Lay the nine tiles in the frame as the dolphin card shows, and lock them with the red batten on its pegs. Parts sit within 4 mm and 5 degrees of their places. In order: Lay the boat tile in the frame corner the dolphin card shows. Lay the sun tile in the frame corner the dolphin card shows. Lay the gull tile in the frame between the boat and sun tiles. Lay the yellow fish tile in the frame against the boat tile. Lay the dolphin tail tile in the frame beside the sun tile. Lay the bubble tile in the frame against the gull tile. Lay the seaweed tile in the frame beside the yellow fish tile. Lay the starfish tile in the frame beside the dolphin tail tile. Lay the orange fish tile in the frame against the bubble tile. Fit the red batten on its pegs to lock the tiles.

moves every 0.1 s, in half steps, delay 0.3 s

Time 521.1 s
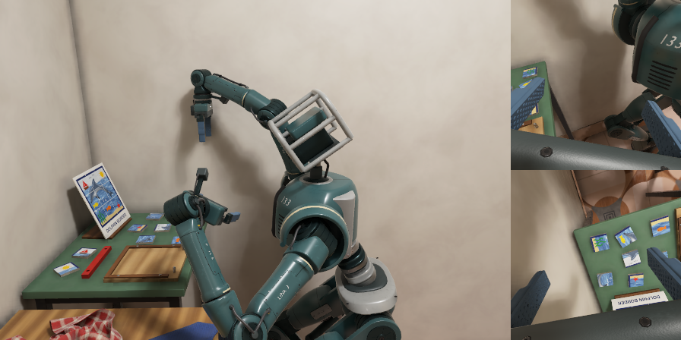C516 R453571614501600498493498400110e514545584 L473597507529533590586531461110e490641431

hold
R500498500 L500498500
R500492500e500492500 L500492500e500492500
R500482500e500482500 L500482500e500482500
R500474500e500472500 L500474500e500474500
R500468500e500466500 L500468500e502468501
R500460500e500460500 L500460500e500460500
R500452500e499458502 L500452500e497454501
R500448500e498458504 L500448500e496452500
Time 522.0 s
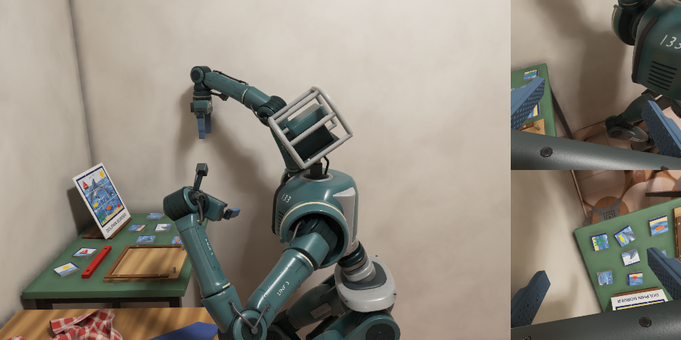C516 R453567614502600498493498400110e514542584 L473593507529533590586531461110e489637431

R500452500e498458504 L500452500e497454501
R500458500e500458500 L500458500e500458500
R500458500e500458500 L500458500e500458500
R500460500e501458498 L500460500e500460500
R500460500e500458500 L500460500e500460500
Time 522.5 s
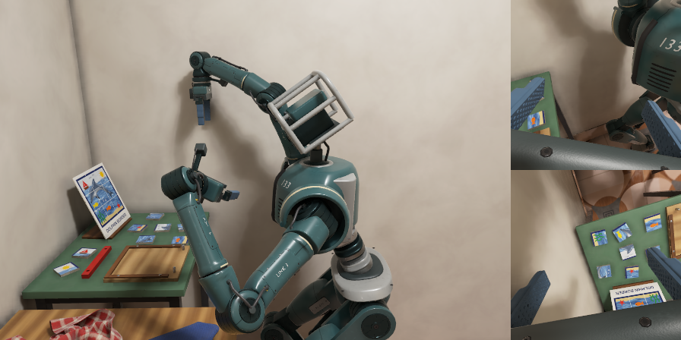C516 R453555614501600498493498400110e514531585 L473581507529533590586531461110e489625431

R500458500e500460500 L500458500e500458500
R500458500e500460500 L500458500e500458500
R500462500e501460498 L500460500e500460500
R500460500e500460500 L500460500e500460500
R500458500e500460500 L500460500e500460500
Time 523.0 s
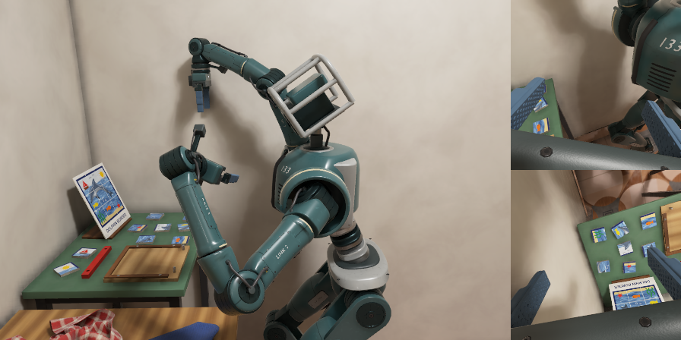C516 R453543614502600498493498400110e514519585 L473569507529533590586531461110e489614431

R500460500e500458500 L500460500e500460500
R500460500e500458500 L500458500e500458500
R500460500e500458500 L500460500e500458500
R500462500e501460498 L500462500e503460499
R500460500e500460500 L500460500e500460500
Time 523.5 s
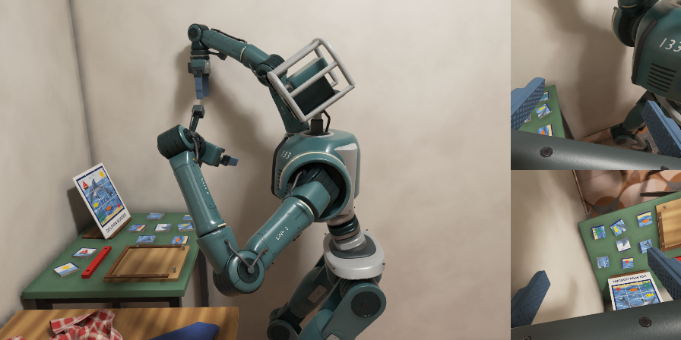C516 R453531614502600498493498400110e514506585 L473557507529533590586531461110e489601431

R500460500e500460500 L500460500e500460500
R500460500e500460500 L500460500e500460500
R500460500e500460500 L500460500e500460500
R500460500e500460500 L500460500e500460500
R500458500e500460500 L500460500e500460500
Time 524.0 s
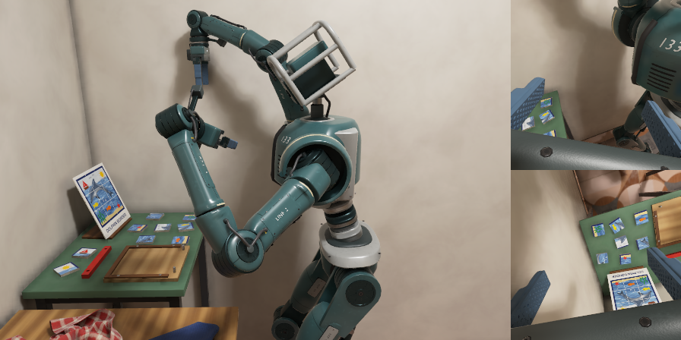C516 R453520614502600498493498400110e514495584 L473546507529533590586531461110e489590431

R500458500e500460500 L500458500e500460500
R500462500e500460500 L500460500e500460500
R500462500e500460500 L500462500e500462500
R500462500e501460498 L500462500e502462501
R500464500e501458498 L500464500e503462499
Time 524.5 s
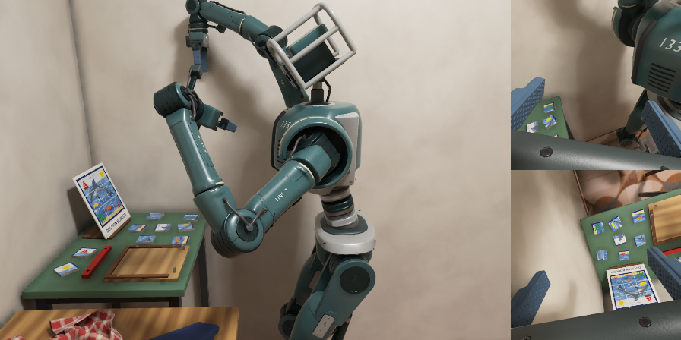C516 R453509614501600498493498400110e514484585 L473535507529533590586531461110e489579431

R500468500e502458495 L500468500e505464498
R500476500e502466495 L500476500e505472498
R500484500e501480498 L500484500e503482499
Re500492500
hold
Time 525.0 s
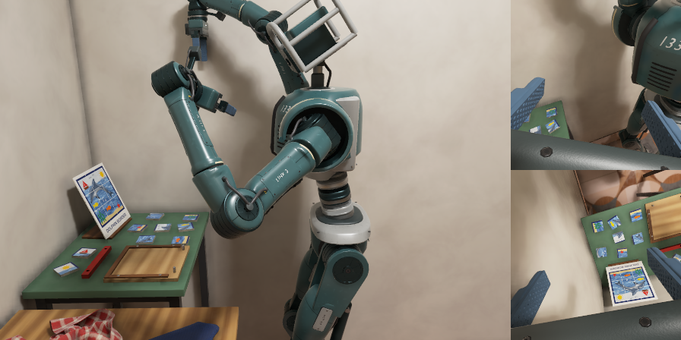C516 R453500614502600498493498400110e514474584 L473526507529533590586531461110e490569431

hold
hold
B500500503
B500500510
B501501518
B501502526
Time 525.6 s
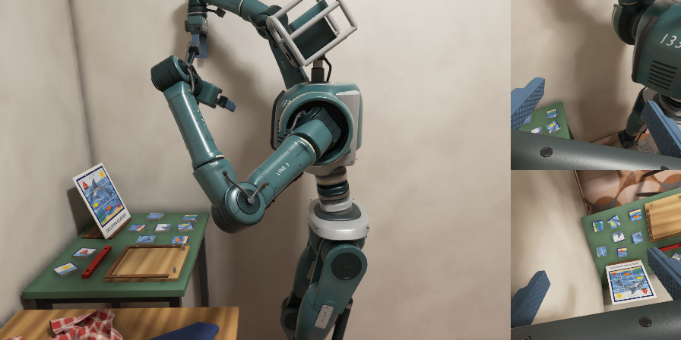C516 R453499614502600498493498400110e514473583 L473525507529533590586531461110e490569431

B501502533
B501502540
B502502546
B502502553
B502503559
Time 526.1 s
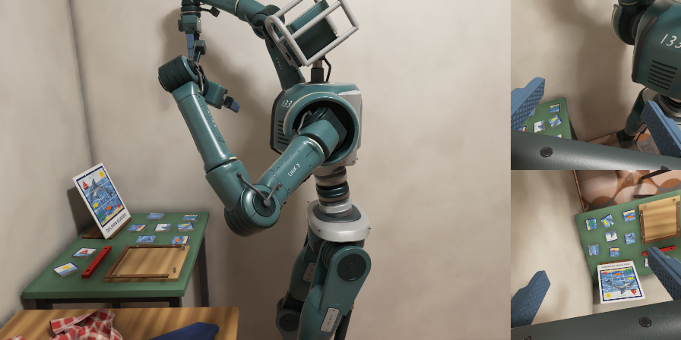C516 R446499604502600498502498400110e509473578 L476525500521533592590531469110e502568424

B502503564
B502503569
B502503574
B502504577
B502504579
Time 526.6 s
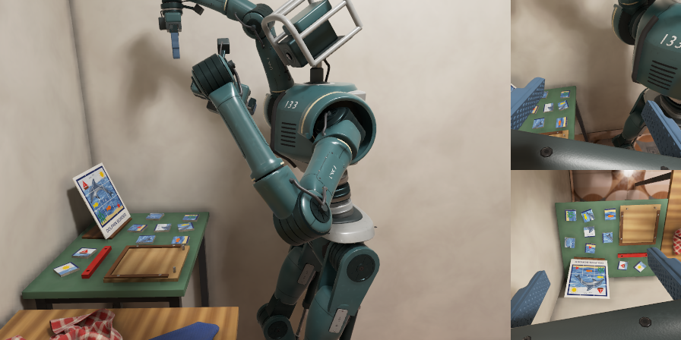C516 R435498578502600499523498403110e502473567 L486524483501533595594531489110e529568414

B503504581
B503504583
B503504584
B502504584
B502504583
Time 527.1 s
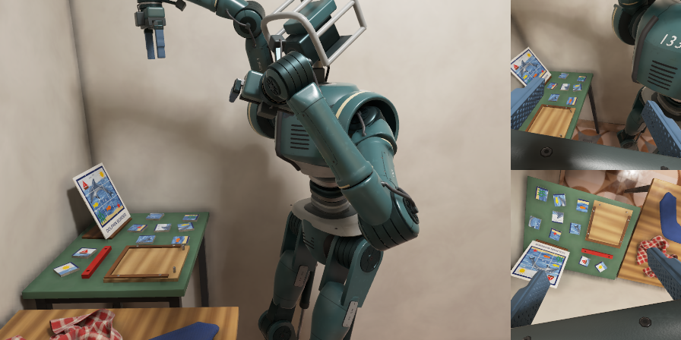C516 R429498540502600499551498414110e496473548 L506524464473533591593531517110e567568411

B503504582
B503504580
B502504577
B502504573
B502503569
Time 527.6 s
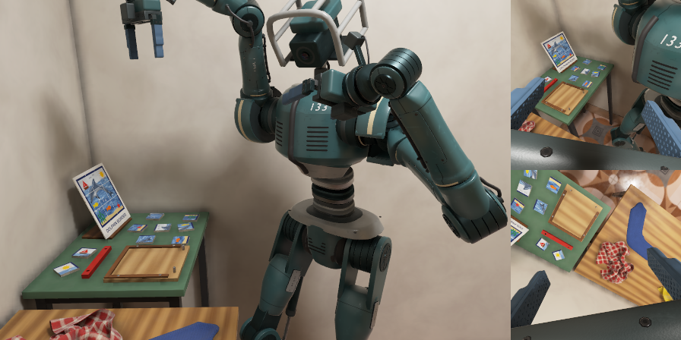C516 R433498504502600500573498432110e495473532 L529524453448533579585531542110e599568417

B502503564
B502503559
B502503553
B502502547
B501502540
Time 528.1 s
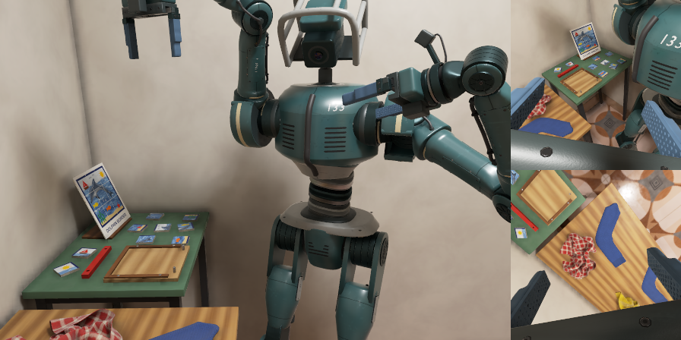C516 R449498469502600501590498456110e500473513 L555524448428533561569531565110e634568436

B501501533
B501501525
B501501518
B500501510
hold
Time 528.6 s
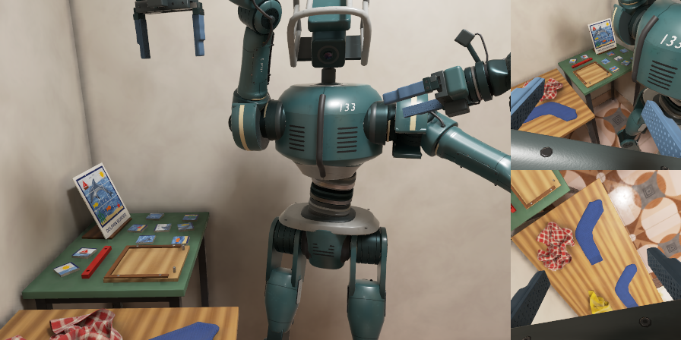C516 R461498453502600501595498470110e504473505 L569524448419532549558531575110e648568447

hold
hold
hold
hold
hold
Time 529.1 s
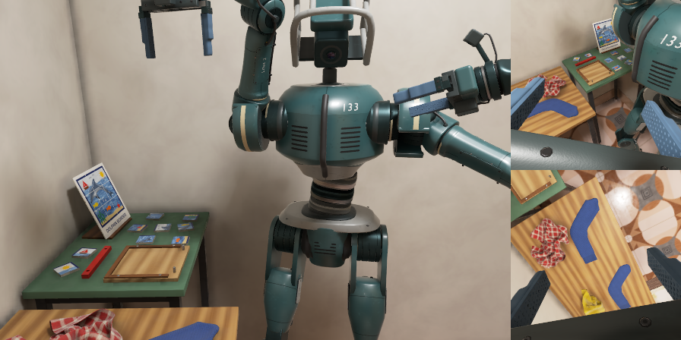C516 R463498451502600501596498472110e505473504 L571524449418533547556531577110e650568449

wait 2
R498502499
R496504500501500498500
R489508500500502496500
R485512500501504494500
R480516500501504494500e491506485
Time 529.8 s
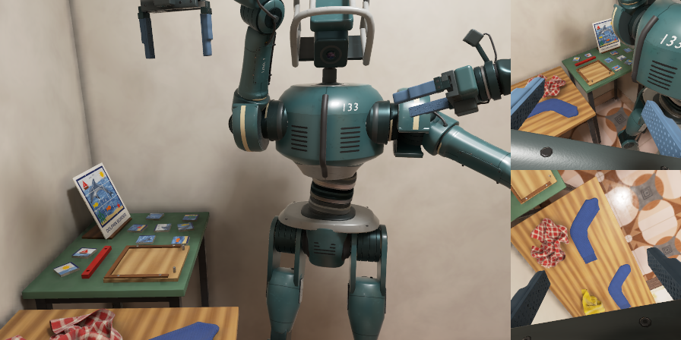C516 R463499450503600501596498472110e505473504 L571524448418533547556531577110e650568449

R478520499501504492500e491508481
R474522499501504492500e484508482
R469526501500506489500e480508482
R463530503500508489500e477510479
R459532504500508489500e476512476
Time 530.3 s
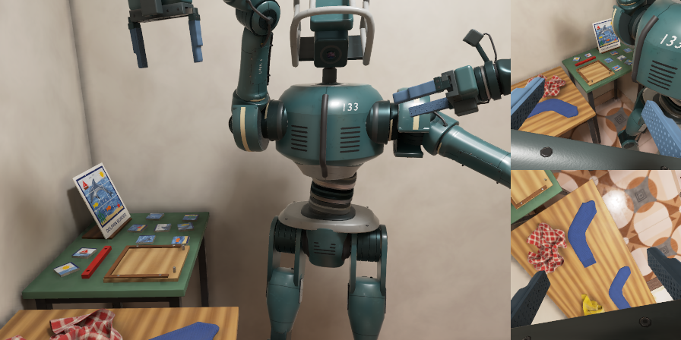C516 R458503450509600502595492469110e502474501 L571524448418533547556531577110e650568449

R456536505499510488500e472514474
R454540506499512487500e468516473
R450544508499512487500e467520470
R444546512499514488500e466524469
R443548516498516490500e464526468
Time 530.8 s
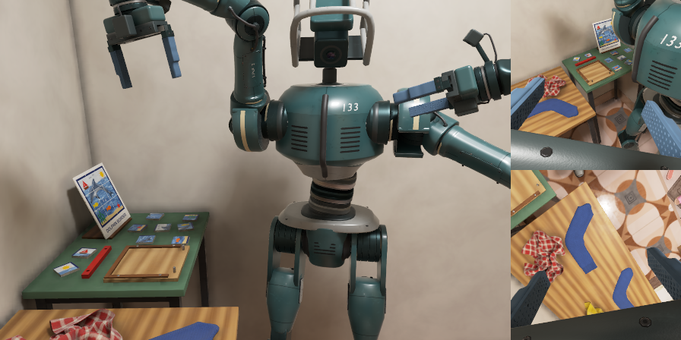C516 R446513452521598500590481461110e494477494 L571524448418533547556531577110e650568449

R441548520497516492500e462530468
R437550524496518494500e461534465
R432552529498518495500e458538466
R433550533498518499500e457540468
R430550539497520501500e457546468
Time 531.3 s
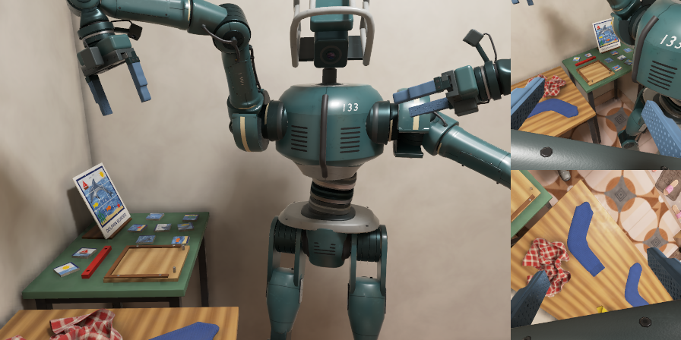C516 R432524456529596495582472450110e486483487 L571524448418533547556531577110e650568449

R429546545498520505500e457552470
R427544551498520510500e456556471
R427538555500520515500e458560472
R429532560503518519500e456562476
R430524563505514524500e457568479
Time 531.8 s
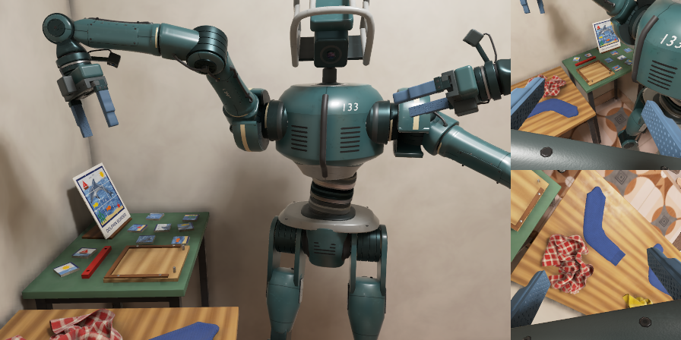C516 R411538467525596487571472435110e471498477 L571524448418533547556531577110e650569449

R431516566507512527500e457572483
R436506565511510534500e458574486
R439494563514506537500e460578491
R445482559518500539500e460580497
R450472552523494541500e462580503
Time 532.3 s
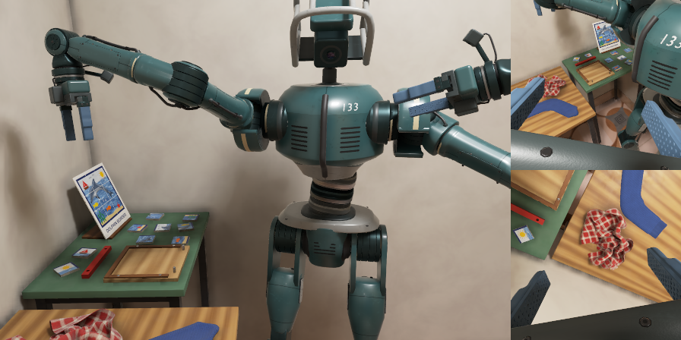C516 R392544485501599490566492425110e460516472 L571524448418533547556531577110e650568449

R455464541530488542500e467582505
R462456527535482544500e466586511
R471450511540476544500e465588519 Le498500499
R480450491546472540500e469588526
R490448474553468539500e474580528
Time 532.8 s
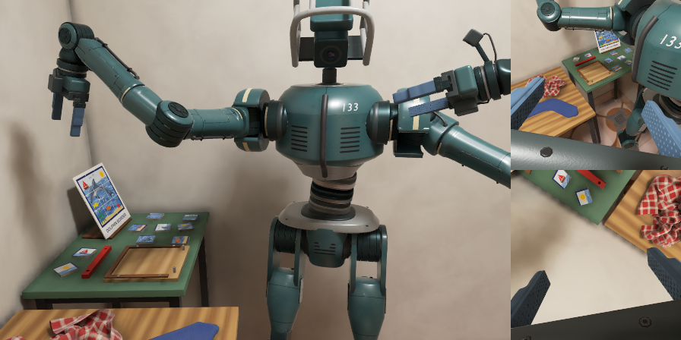C516 R379535497462592511567535434110e449538473 L571524448418533547556531577110e650568449

R503452455560462533500e477574531
R515454441566462529500e482562529
R527460429572464526500e489550524
R536468420576466521500e492544523
R544482412580468518500e490542526
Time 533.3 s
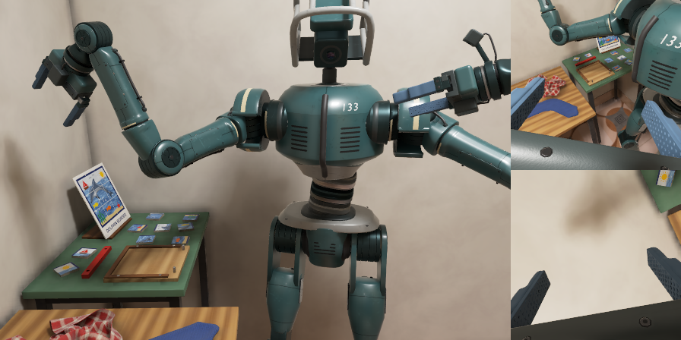C516 R378522489428561533561579487110e443559480 L571524448418533547556531577110e650569449

R548498407582468517500e492542527
R552518403583470515500e494542528
R557536401586472514500e493540530
R554548408581476519500e488536536
R542544425563478530500e475528552
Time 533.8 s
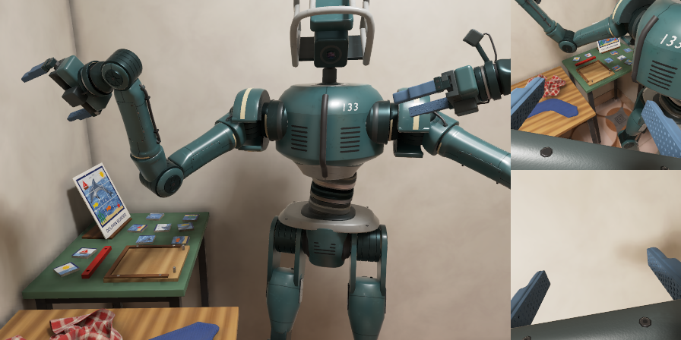C516 R390519464409518538539568562110e441570487 L571524448418533547556531577110e650569449

R518520455529478548500e456510570
R495494482494472558500e441490583
R482480496476466555500e442476586
R483480499474460548500e450470583
R486488498478456539500e455462581
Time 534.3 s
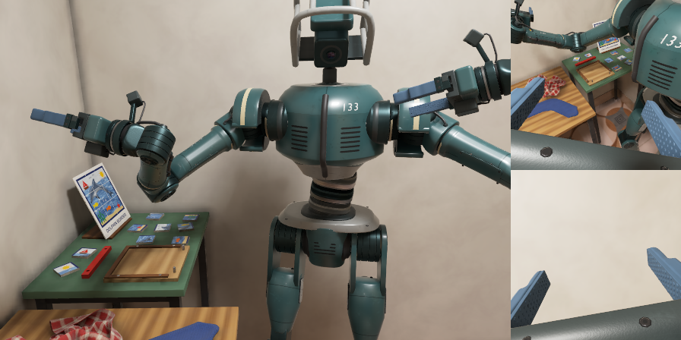C516 R399527448406471518504542590110e432575503 L571524448418533547556531577110e650569449

R487500499483454532500e462462580
R489508500487452525500e469460578
R489518500491452516500e475456576
R488528503494454508500e480454574
R486534507498454504500e486450570
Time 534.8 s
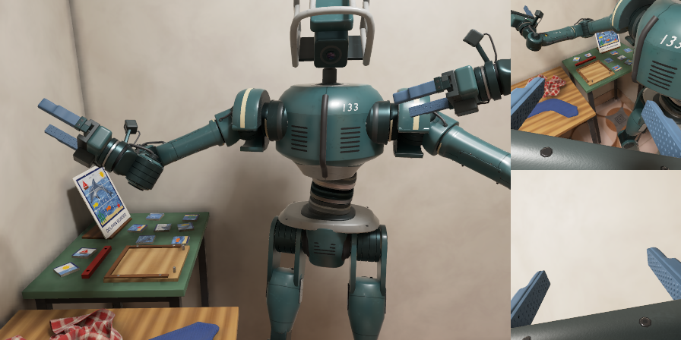C516 R395525447420441490453551572110e420565525 L571524448418533547556531577110e650569449

R483542510502456496500e491450568
R477556516506460487500e496448568
R468580523516468479500
R454610534530482472500
R441642553544496465500
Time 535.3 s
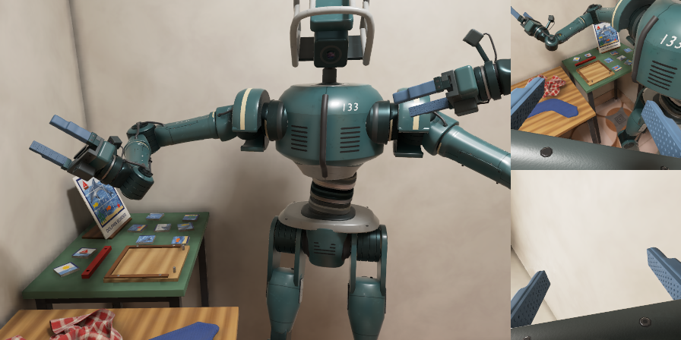C516 R391536450430441459429552547110e417552544 L571524448418533547556531577110e650569449

R436660574555508461500
R441658594557516460500
R450648607556520464500
R461630616552522466500e514460528
R472612621547524468500
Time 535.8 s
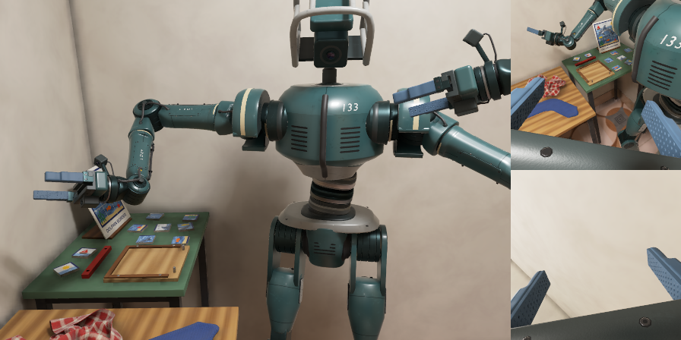C516 R377569463421481442442552563110e419540557 L571524448418533547556531577110e650569449

R482594623539522471500
R488582624536522472500
R493566619533522475500
R500554614529520478500
R504544609525520478500
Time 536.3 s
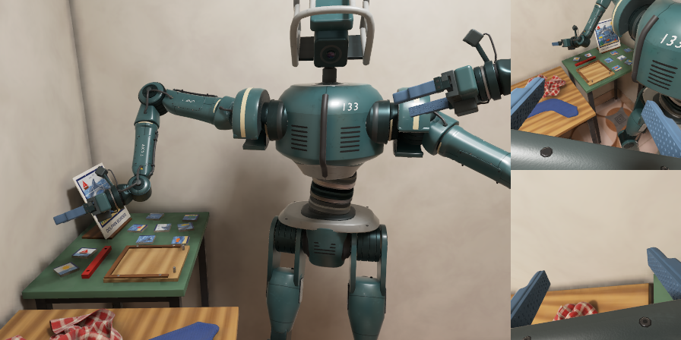C516 R369602499412531464473529592110e423526565 L571524448418533547556531577110e650569449

R506532599522520481500
R507524588518518484500
R509518578517514486500e511480505
R509514568514512489500e510484507
R509510554510512491500
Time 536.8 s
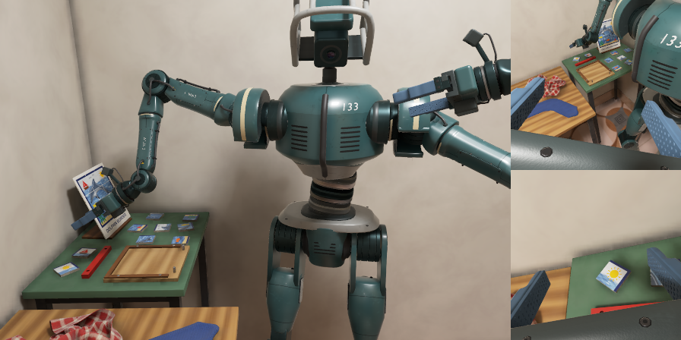C516 R370613527416552489494510599110e426518566 L571524448418533547556531577110e650568449

R507506543508510492500
R506504531505508494500
R504502521503504497500
R502502510503502499500
R501500503
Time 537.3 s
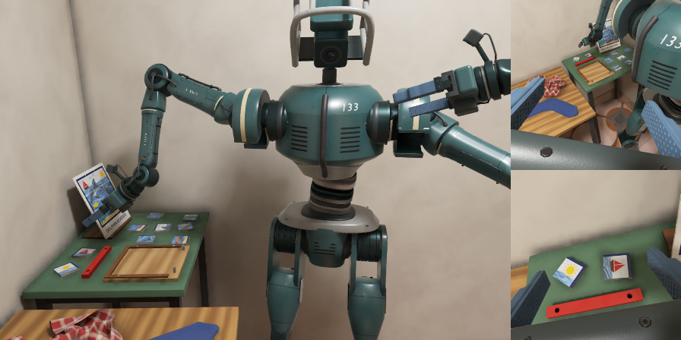C516 R372616541420560503504501600110e428514567 L571524448418533547556531577110e650569449

hold
hold
R493494501500502500460
R482492505500504500460
R468514508499506502463
R456544511501510503500
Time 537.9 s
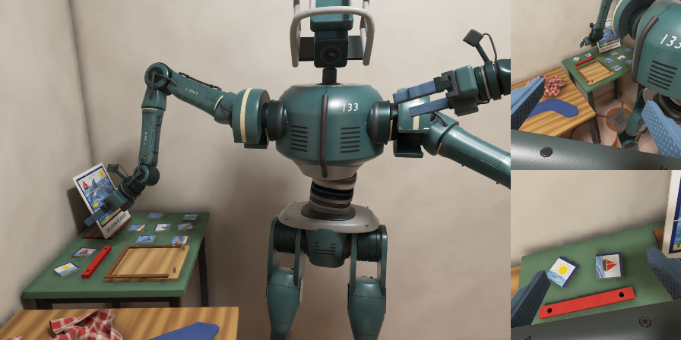C516 R372616542420560504505500600110e428513567 L571524448418533547556531577110e650569449

R451570511501512503500
R451580511501510503500
R460576511501510503500
R470566508499508502500
R480550506499504502500
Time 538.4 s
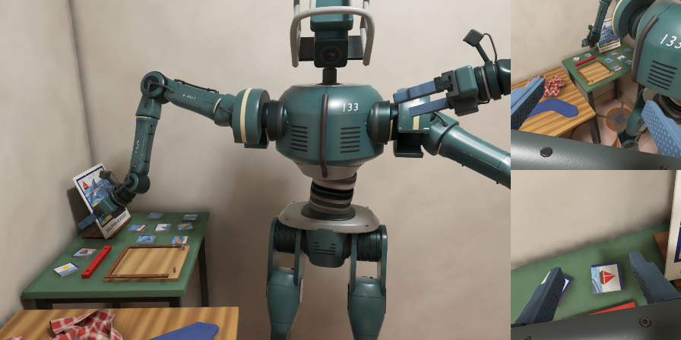C516 R362626545420559511513500599068e422527563 L571524448418533547556531577110e650569449

R489532504
R497514501500502500500
R500504500
hold
hold
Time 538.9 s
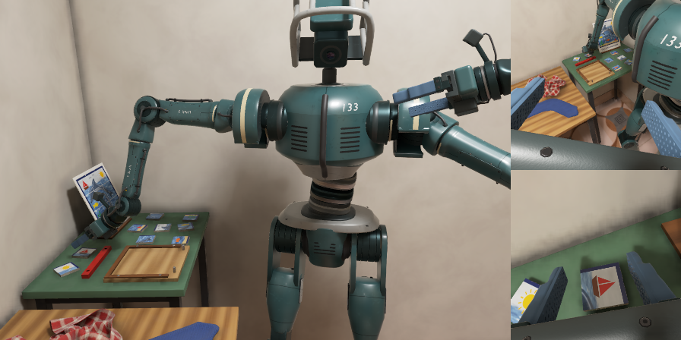C516 R355639547419558514517500598068e419538559 L571524448418533547556531577110e650569449

R501516498
R501532498
R500536500
R500528500
R500516500
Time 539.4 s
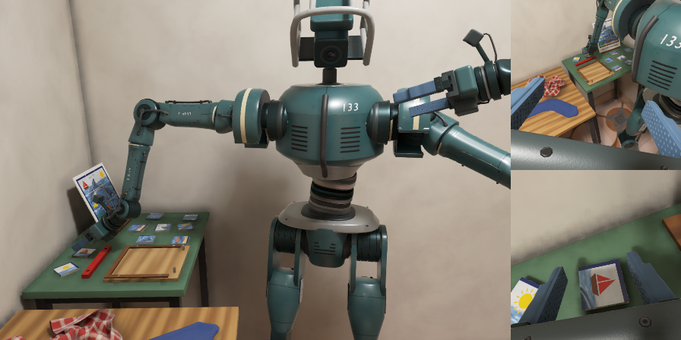C516 R356642546420558515518500598068e419539559 L571524448418533547556531577110e650569449

R500506500
hold
hold
R500500500500498500478
hold
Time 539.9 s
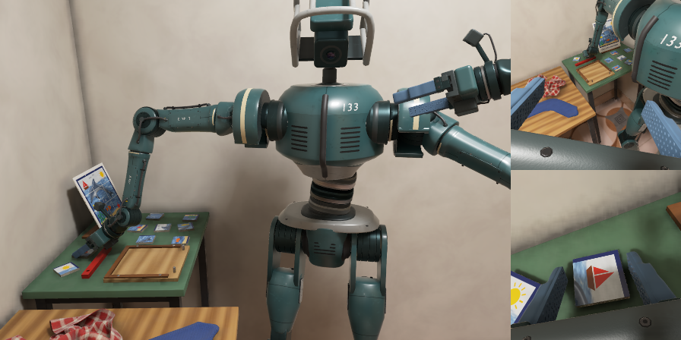C516 R355647547420558515518500598068e419545557 L571524448418533547556531577110e650569449

hold
hold
hold
hold
R503488497500498500500
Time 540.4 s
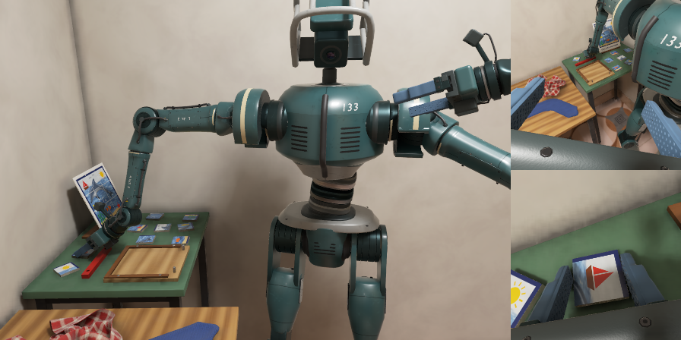C516 R355647547420558514517500598055e419545557 L571524448418533547556531577110e650569449

R510472493500490500500
R523460482501472503500
R540460470501456503500
R551466459500444500500
R555474455500436500500
R559480452500432500500
R561486451498432499500e508478512
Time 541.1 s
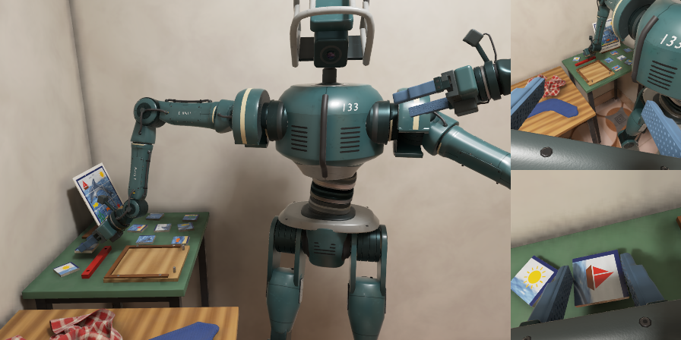C516 R362639541418557495493500600055e420534560 L571524448418533547556531577110e650569449

R561492451501432498500
R561494451500430500500
R561498453500430500500
R561502453500432500500
R561506451500432500500
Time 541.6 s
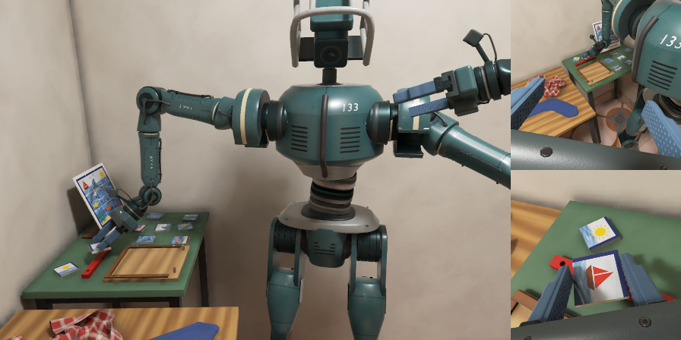C516 R378635529437558448436500577055e421528562 L571524449418533547556531577110e650569449

R561508453500432500500
R556514459500438500500
R546518466500448500500
R533520475500464500500
R520520485500480500500
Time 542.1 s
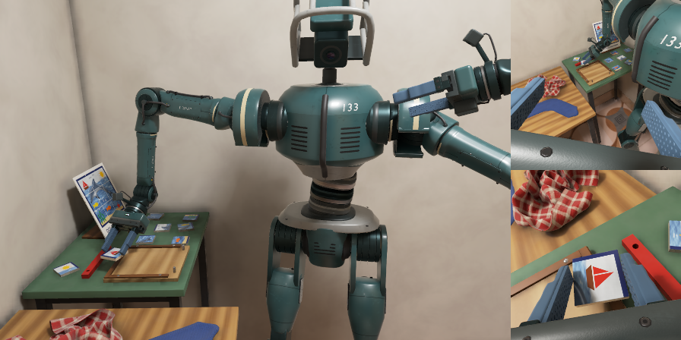C516 R394636516479557421403500525055e420531561 L571524448418533547556531577110e650569449

hold
R503504499500498500500
R500500500
hold
hold
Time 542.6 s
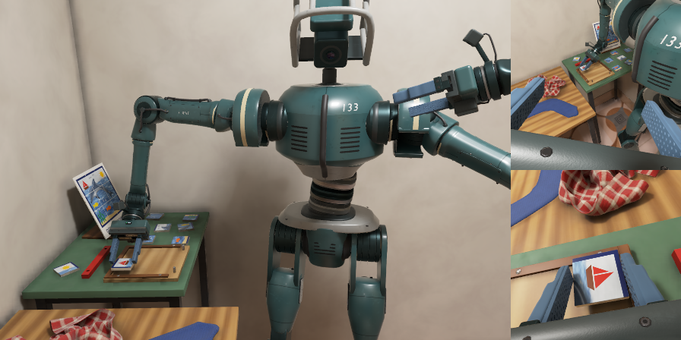C516 R401640512499558418400500502055e419536559 L571524448418533547556531577110e650569449

R498504499
R499510497501498498500
R499516497
R498516499
R497512497
R495506496
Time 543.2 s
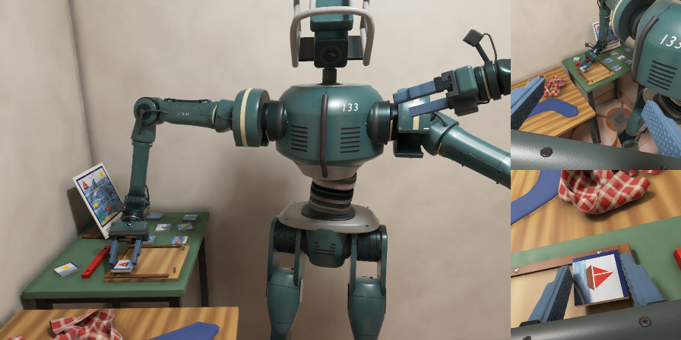C516 R400642511500558418400501501055e419538559 L571524448418533547556531577110e650569449

R495500496
R497500497500500500511
hold
hold
hold
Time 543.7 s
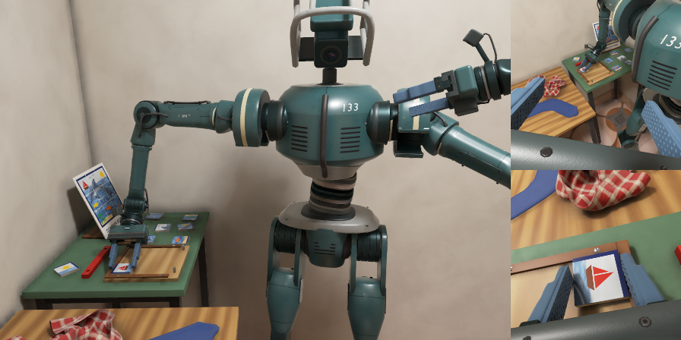C516 R400644511500558419400501501060e419539559 L571524449418533547556531577110e650569449

R500500500
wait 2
R500488500
R497478501500502500500
R486470502500506500500
R472468505500512500503
R449470510500522500500
